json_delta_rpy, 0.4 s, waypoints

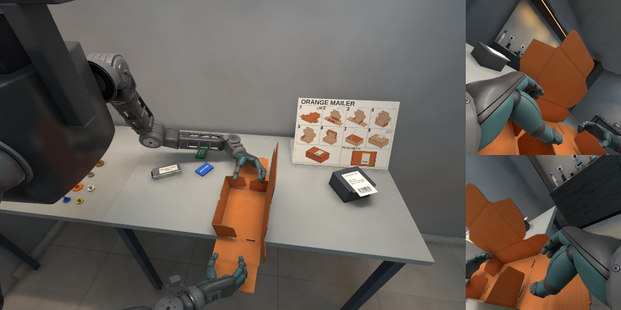R 442 -104 901, 8 94 -34, 100 -8 -1, 62, tips 15 8 124, 21 85 125, 4 85 125, -13 86 121. L 484 205 939, -8 -98 -21, -96 13 -24, 84, tips 21 1 125, 21 -98 126, 4 -97 125, -10 -99 122. Base. Camera 505 -424 1607, -9 75 -66, 99 10 -2

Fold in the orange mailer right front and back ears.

{"right": {"position": {"x": 3.7, "y": -5.9, "z": -2.0}, "rotation": {"roll": -0.1, "pitch": 0.0, "yaw": -0.1}, "grip": 0.65, "thumb": {"thumb_x": -0.3, "thumb_y": -0.5, "thumb_z": 0.0}, "index": {"index_x": 0.0, "index_y": 0.2, "index_z": 0.0}, "middle": {"middle_x": 0.0, "middle_y": 0.2, "middle_z": 0.0}, "ring": {"ring_x": 0.5, "ring_y": 0.4, "ring_z": 0.4}}, "left": {"position": {"x": -1.8, "y": -0.8, "z": -4.6}, "rotation": {"roll": -0.1, "pitch": 0.1, "yaw": 0.0}, "grip": 0.90, "thumb": {"thumb_x": -6.1, "thumb_y": 1.3, "thumb_z": -0.3}, "index": {"index_x": 0.0, "index_y": 0.1, "index_z": 0.0}, "middle": {"middle_x": -0.7, "middle_y": 0.6, "middle_z": 0.0}, "ring": {"ring_x": -2.3, "ring_y": 0.6, "ring_z": 0.3}}, "base": {"forward": 0.1, "left": 0.0, "turn_left": 0.0}}
